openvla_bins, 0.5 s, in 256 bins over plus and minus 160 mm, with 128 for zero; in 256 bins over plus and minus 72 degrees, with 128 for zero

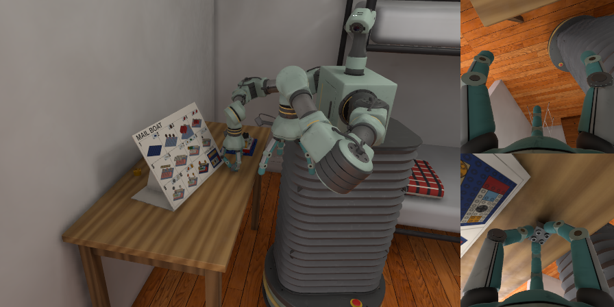R 15 52 1448, -2 89 45, 99 7 -10, 24, tips 0 -15 144, 20 10 146, -21 10 146. L 159 30 972, -2 90 44, -3 -44 90, 142, tips 0 82 147, 71 -41 147, -71 -41 147. Base. Camera 714, 2 -90 -44

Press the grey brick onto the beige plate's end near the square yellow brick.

128 111 121 128 128 128 17 128 127 129 128 128 128 128 128 128 128 128 128 128 128 128 255 128 128 128 128 128 128 128 128 128 128 128 128
